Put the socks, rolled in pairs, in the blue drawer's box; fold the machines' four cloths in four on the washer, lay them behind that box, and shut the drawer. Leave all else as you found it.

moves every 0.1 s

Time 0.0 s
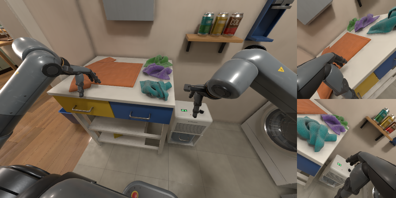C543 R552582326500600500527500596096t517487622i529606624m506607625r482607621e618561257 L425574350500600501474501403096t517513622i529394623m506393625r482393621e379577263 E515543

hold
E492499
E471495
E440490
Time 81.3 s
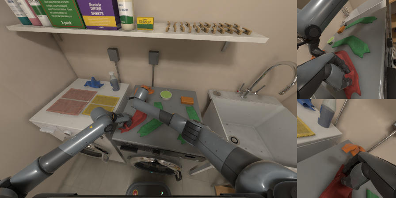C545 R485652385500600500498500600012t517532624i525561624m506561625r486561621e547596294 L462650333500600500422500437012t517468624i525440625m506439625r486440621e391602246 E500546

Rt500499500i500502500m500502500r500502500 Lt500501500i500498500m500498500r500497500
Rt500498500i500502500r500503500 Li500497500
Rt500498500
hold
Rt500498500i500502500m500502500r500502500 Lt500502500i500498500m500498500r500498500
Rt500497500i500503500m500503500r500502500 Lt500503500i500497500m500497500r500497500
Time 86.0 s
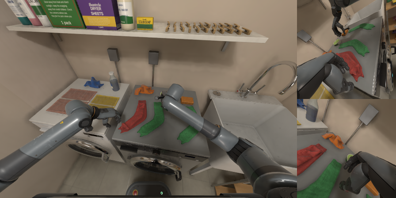C545 R528631365500600500499500600037t516520623i526574625m506574625r485574621e589602276 L447631327500600500422500437037t517480624i526426625m506426625r485426621e379589237 E500546

hold
hold
hold
hold
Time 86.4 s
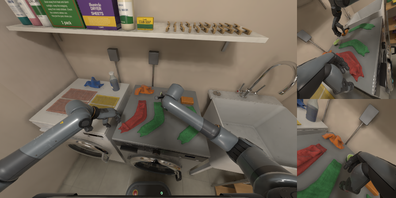C545 R527631365500600500499500600037t516520623i526574625m506574625r485574621e589602276 L447631327500600500422500437037t517480624i526426625m506426625r485426621e380589237 E500546

hold
R500499500 L511512502502500498500
L521523505503500496500
L523526507504500495500
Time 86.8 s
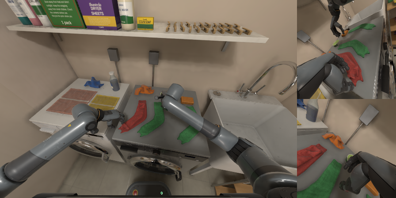C545 R528631365500600500499500600037t516520623i526574625m506574625r485574621e589602276 L453637328504600503423505437038t517480624i526426625m506426625r485426621e382593238 E500546

L520524506504500496500
L515519505503500497500
L510514503
L505512502
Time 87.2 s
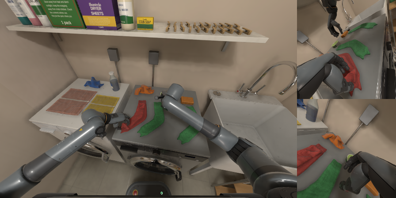C545 R528631365500600500499500600037t516520623i526574625m506574625r485574621e589602276 L459645330508600506423510437038t517480624i526426625m506426625r485426621e387599238 E500546

L503510501
L502509501
L502508501
L502505501
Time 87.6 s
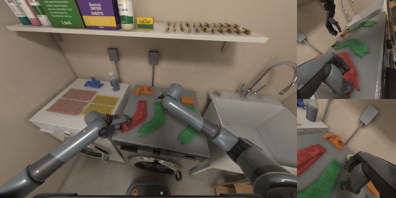C545 R528631365500600500499500600037t516520623i526574625m506574625r485574621e589602276 L459649331508600506423510437038t517480624i526426625m506426625r485426621e388601239 E500546

hold
hold
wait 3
L499500500
hold
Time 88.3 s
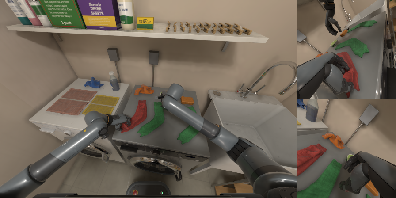C545 R528631365500600500499500600037t516520623i526574625m506574625r485574621e589602276 L459649331507600506423510437038t517480624i526426625m506426625r485426621e389601239 E500546

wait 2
L500501500
L500503500
L500504500
L500504500
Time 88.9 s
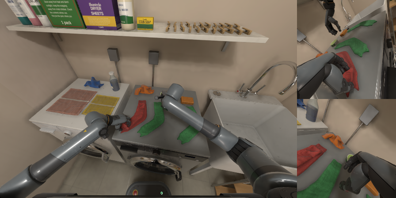C545 R528631365500600500499500600037t516520623i526574625m506574625r485574621e589602276 L459651331507600506423510437038t517480624i526426625m506426625r485426621e389601239 E500546

L500504500
L500504500
hold
hold
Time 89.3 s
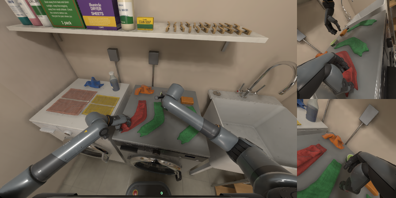C545 R528631365500600500499500600037t516520623i526574625m506574625r485574621e589602276 L459651331507600506423510437038t517480624i526426625m506426625r485426621e389602239 E500546

L500503500
hold
L500503500500500499500t500498500i500503500m500503500r500503500
L500503500501500498500t500494499m500502499r501507500
L501503500502500498500t501488498i499507499m500503499
L501503501502500497500t501479495i499511497m500505498
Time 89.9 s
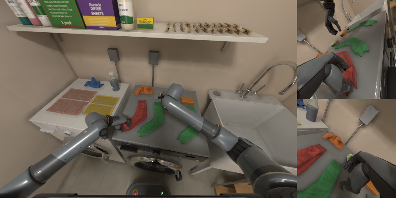C545 R528631365500600500499500600037t516520623i526574625m506574625r485574621e589602276 L460652331509599508423512437030t517475623i526429625m506428624r485431621e389602238 E500546

L502503501502500497500t502474492i499515496m500508498r500503500
L502502501502500497500t502476491i499514496m500509498r500503500
L502500501502500497500t502483493i499511496m500508498r500504500
L501500501502500497500t502489496i499510497m500506499r500504500
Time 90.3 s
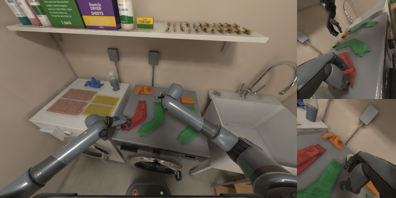C545 R528631365500600500499500600037t516520623i526574625m506574625r485574621e589602276 L460652332513599510424517438001t518455618i525439622m506437622r486435621e389602237 E500546

L501500501502500498500t502489496i499511497m500505499r500504500
L501500501502500498500m500505500r500504500
L502500501503500497500t502486494i499514496m500506499r500504500
L502501501503500497500m500506499r500504500
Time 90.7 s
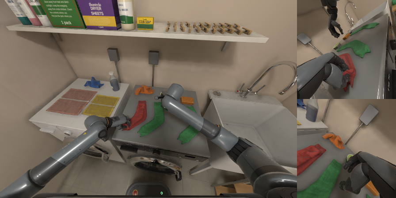C545 R528631365500600500499500600037t516520623i526574625m506574625r485574621e589602276 L461652332517598514424522438000t518455619i525440623m506440623r486440621e390602235 E500546

L501500501502500498500t502484493i499516495m500507498
L501500501502500498500t503481491i499517493m500507497r500503499
L502501501502500497500i499517493m500508497
L502501501502500497500t503480490i499518493m500508497r500502500
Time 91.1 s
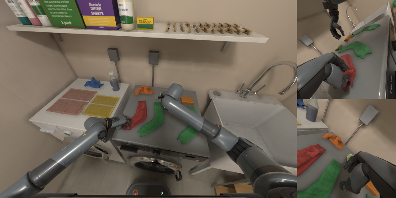C545 R528631365500600500499500600037t516520623i526574625m506574625r485574621e589602276 L462652333521596517425527439000t518455619i525440624m506441623r487443621e390603234 E500546

L501501501502500498500t503479490
Li498519493m500508497r500501500
Li498519492r500502500
Lt503478489i498520492m500509497
Lm500510496r500502500
Li498521491
hold
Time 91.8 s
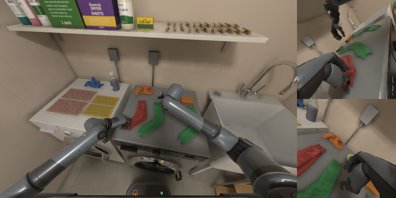C545 R528631365500600500499500600037t516520623i526574625m506574625r485574621e589602276 L462652333523596519426530440000t518454620i525440625m506441624r487447621e390603234 E500546

Lt503477488r500501500
hold
L501500501499500500500
L502495501496500504500
L503490502494500508500e504504512
L504487504493500509500
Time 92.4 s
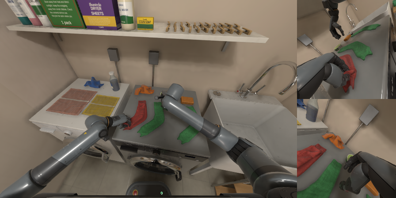C545 R528631365500600500499500600037t516520623i526574625m506574625r485574621e589602276 L463650334517598514424522438000t518454620i525440625m506441624r487447621e391603237 E500546

L505487505492500509500m500510496
R500500500 L507489505492500510500
L508490506492500510500
L508491507492500510500m500510495
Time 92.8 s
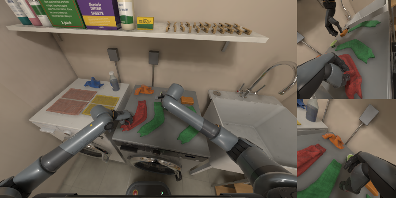C545 R528631365500600500499500600037t516520623i526574625m506574625r485574621e589602276 L465645335503600502423503437000t517454620i525440625m506442625r487447621e392604248 E500546

L509492508492500510500
L510494508492500509500
L509496507493500509500
L506497504496500506500
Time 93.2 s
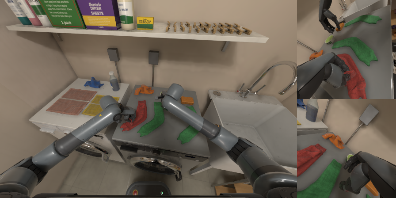C545 R528631365500600500499500600037t516520623i526574625m506574625r485574621e589602276 L468643338488599490424485437000t517454620i525440625m506442624r487447621e397603261 E500546

Li498521491
hold
L499500500
hold
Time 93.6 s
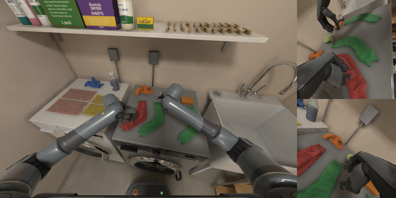C545 R528631365500600500499500600037t516520623i526574625m506574625r485574621e589602276 L469642339486598489424483437000t517455620i525440625m506442624r487447621e398602263 E500546

hold
L502502502497500504500
L504503503493500507500
L505504504492500508500
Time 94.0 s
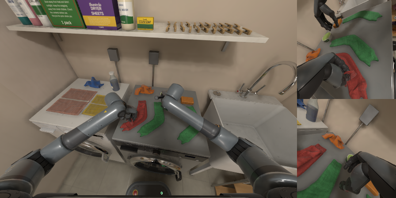C545 R528631365500600500499500600037t516520623i526574625m506574625r485574621e589602276 L469643339481597484425476438000t517455620i525440625m506442624r487447621e400602267 E500546

L505504504493500509500
L505505503493501510500
L504505503492501510500
L504505503492500510500
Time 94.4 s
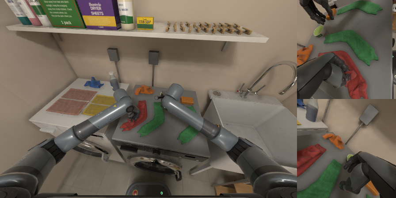C545 R528631365500600500499500600037t516520623i526574625m506574625r485574621e589602276 L471645340468591474429458443000t517455620i525440625m506442624r487447621e407600277 E500546

L504506503492500510500
L503506502493500508500
L501505501495500506500
L500505500496500505500
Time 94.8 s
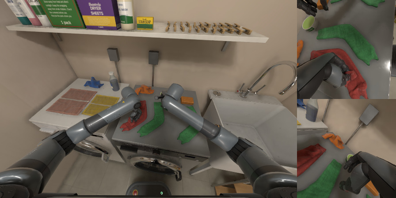C545 R527631365500600500499500600037t516520623i526574625m506574625r485574621e589602276 L471647341458583465435445447000t517455620i525440625m506442624r487447621e413599283 E500546

L501504500497500504500
L501502500498500503500
hold
L500500500
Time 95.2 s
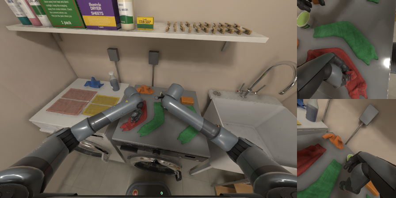C545 R528631365500600500499500600037t516520623i526574625m506574625r485574621e589602276 L472649341453579462438439450000t517455620i525440625m506442624r487447621e416598285 E500546

hold
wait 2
Lt503480489i498519492m500508496r500499500
L500499500t501494497i499509496m500502498r499494500
L500498500t500511502i500498499m500495500r499492499
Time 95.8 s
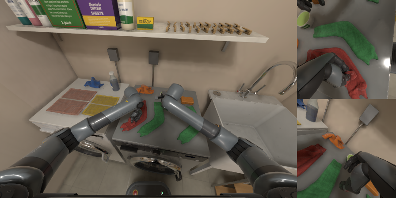C545 R528631365500600500499500600037t516520623i526574625m506574625r485574621e589602276 L472648341453580462438439450000t517455620i525440625m506442624r487446621e416598285 E500546

Lt500517503i501494500m500493500r499492499
L500498500t500519504i501493501m500492501r499492500
L500498500t500512502m500496501
L500497500501500499500t500504500i500499500
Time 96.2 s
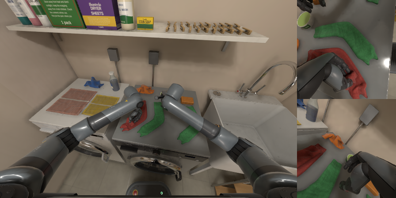C545 R528631365500600500499500600037t516520623i526574625m506574625r485574621e589602276 L472648341453580462438439450022t517473624i525434625m506434625r486436621e416598286 E500546

L500496500501500498500i500499500m500499500r500497500
L500493500502500497500t500502500i500497500m500497500r500496500
L501491501504500496500
L501490501505500494500
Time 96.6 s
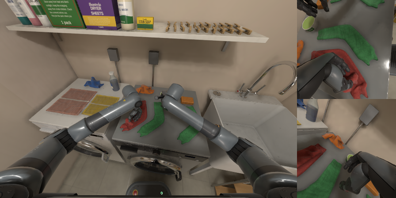C545 R528631365500600500499500600037t516520623i526574625m506574625r485574621e589602276 L472645342457583465436444447026t517474624i525432625m506432625r486432621e413598284 E500546

L500489500505500493500r500499500
L499489499506500493500
L497491497507500492500
L494493494507500491500
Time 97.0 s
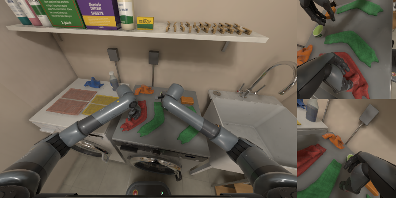C545 R528631365500600500499500600037t516520623i526574625m506574625r485574621e589602276 L472641341466590473430457443027t517475624i525431625m506431625r485431621e408599279 E500546

L490495492507500490500
L487496489508500489500
L485497488509499489500
L485498487509499489500
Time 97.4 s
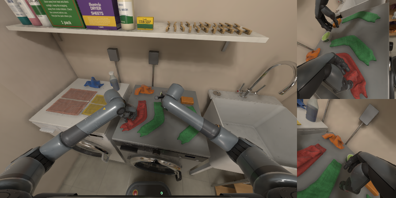C545 R528631365500600500499500600037t516520623i526574625m506574625r485574621e589602276 L467639338482597485425476438027t517475624i525431625m506431625r485431621e398601266 E500546

L485498487509500489500
L485498487509500489500
L486498489508500490500
L491499493505500494500
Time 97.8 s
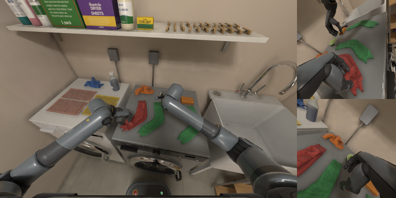C545 R528631365500600500499500600037t516520623i526574625m506574625r485574621e589602276 L461638333498600498423497437027t517475624i525431625m506431625r485431621e390601248 E500546

hold
hold
L501501501500500500500
L500500500
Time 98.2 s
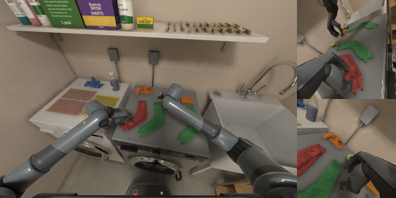C545 R528631365500600500499500600037t516520623i526574625m506574625r485574621e589602276 L461638332500600500423500437027t517475624i525431625m506431625r485431621e389600246 E500546

hold
hold
hold
L499506499500500499500
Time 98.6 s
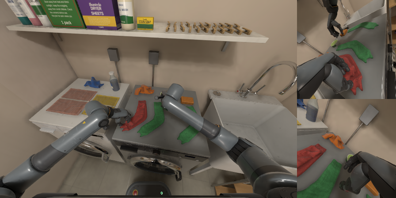C545 R528631365500600500499500600037t516520623i526574625m506574625r485574621e589602276 L461638332500600500423500437027t517475624i525431625m506431625r485431621e389600246 E500546

L498512498501500499500
L497514497502500498500
L497513496
L497513497501500498500
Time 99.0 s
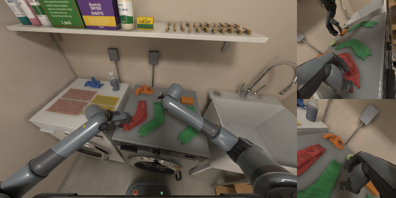C545 R528631365500600500499500600037t516520623i526574625m506574625r485574621e589602276 L460643331502600502423503437027t517475624i525431625m506431625r485431621e389601242 E500546

L498513498501500498500
L500511499
L501509500
L502508501
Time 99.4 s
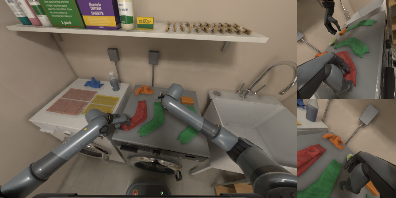C545 R528631365500600500499500600037t516520623i526574625m506574625r485574621e589602276 L459649331504600503423505437027t517475624i525431625m506431625r485431621e390602240 E500546

L502507502
hold
hold
hold
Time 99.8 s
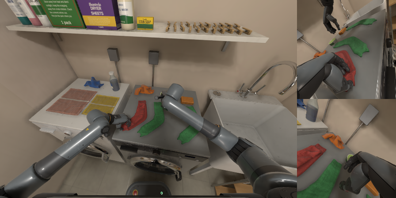C545 R528631365500600500499500600037t516520623i526574625m506574625r485574621e589602276 L460650331504600503423505437027t517475624i525431625m506431625r485431621e391603241 E500546

L500502500
L501503500
L501504500
L501504501
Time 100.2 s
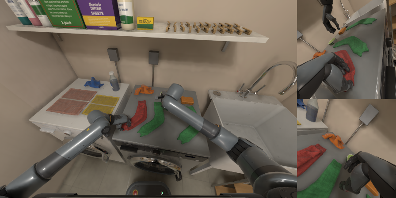C545 R528631365500600500499500600037t516520623i526574625m506574625r485574621e589602276 L460652331504600503423505437027t517475624i525431625m506431625r485431621e391603241 E500546

L500504501
L500504500i500499500
L500504500
L500504500500500500500
hold
Lt499500500
hold
Li500498500
Lt500497500i500502500m500502500r500502500
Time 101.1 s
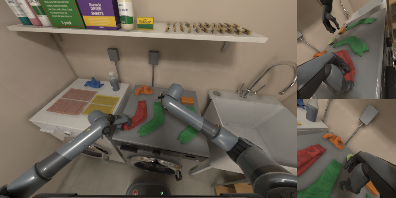C545 R528631365500600500499500600037t516520623i526574625m506574625r485574621e589602277 L460652332504600503423505437027t517475624i525431624m506431625r485431621e391604241 E500546

L500504501501500499500t500494499i500503499m500502499r501506500
L501504501502500498500t501486497i499507499m500504499
L501504501502500497500t502477493i499512497m500507498r500505500
L501504501502500497500t503473489i499516495m500509497
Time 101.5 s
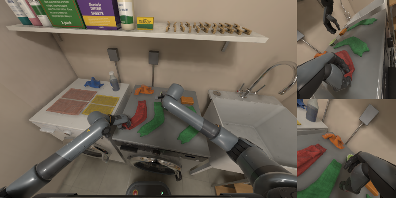C545 R528631365500600500499500600037t516520623i526574625m506574625r485574621e589602276 L461652332507600506423509437003t518458620i525440623m506437623r486437621e391604240 E500546

L501502501502500497500t503477490i499515495m500509497r500503500
L501501500502500497500m500507498r500503500
L501501500502500497500t503483492i499514495r500503500
L501502501502500498500t503483492i499515495m500506499r500504500
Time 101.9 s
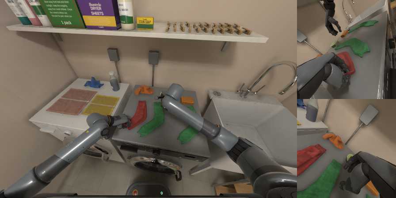C545 R528631365500600500499500600037t516520623i526574625m506574625r485574621e589602276 L461652333511599509423514438000t518455619i525440623m506441623r486441621e391604238 E500546

L501502501502500498500t503482491i499516494m500507498
L501501501502500498500t503481491i499517494r500503500
L501501501502500497500t503480490i499517493m500507497r500503500
L501502501i499518493m500508497
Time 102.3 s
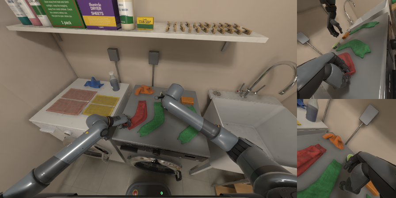C545 R528631365500600500499500600037t516520623i526574625m506574625r485574621e589602276 L462652333515598512424519438000t517455619i525441624m506442623r487444621e392604237 E500546

L501502500501500499500t503480490r500502500
hold
L500501500i498518493
Lt504479489i498519492m500509496r500501500
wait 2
